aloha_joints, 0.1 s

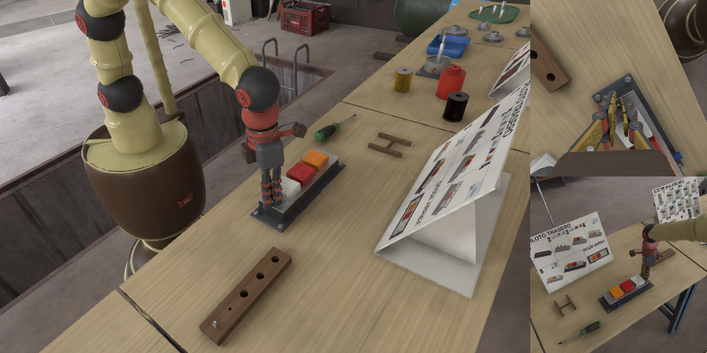R joints 3 13 26 87 0 54 117, 617 -25 64, 1 0 -100, -87 50 0, 8. Torso joints 73. Base. Camera 1005 -461 628, -51 56 -65, 78 62 -8
[0.046, 0.220, 0.453, 1.519, 0.004, 0.939, 2.046, 0.06, 0.073, 0.000, 0.000, 0.000]

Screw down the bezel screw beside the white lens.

[0.041, 0.210, 0.457, 1.529, 0.002, 0.931, 2.549, 0.17, 0.073, 0.000, 0.000, 0.000]
